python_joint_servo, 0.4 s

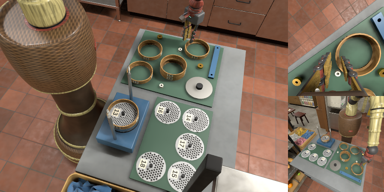R joints -5 60 6 83 0 31 -26, 698 57 63, 0 0 -100, 52 -85 0, 26. Torso joints 430. Base. Camera 329 -854 959, 7 54 -84, 99 -14 0
arm.servo_j([-0.084, 1.046, 0.099, 1.455, -0.005, 0.534, -0.458])
arm.gripper.move(0.026)
torso.move(0.430)
base.move(0.000, 0.000, 0.000)

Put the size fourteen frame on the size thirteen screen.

arm.servo_j([-0.084, 1.079, 0.110, 1.432, -0.006, 0.512, -0.457])
arm.gripper.move(0.000)
